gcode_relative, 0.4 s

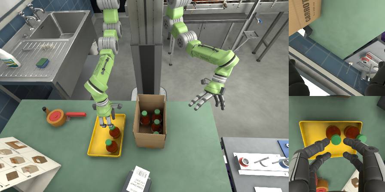R 666 -175 181, 17 1 -98, 98 4 17, 28, tips 19 -22 146, 18 22 147, -18 22 147, -18 -22 146. L 611 333 229, 57 -24 -79, -28 84 -46, 126, tips 19 100 127, 18 -102 129, -18 -100 130, -18 102 129. Base. Camera 1001 63 897, -57 -6 -82, -4 100 -5

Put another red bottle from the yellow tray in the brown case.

T1 G91 G1 X8.3 Y1.3 Z-51.2 A0.0 B0.0 C0.0 S28.0
T2 G91 G1 X0.1 Y0.1 Z-0.1
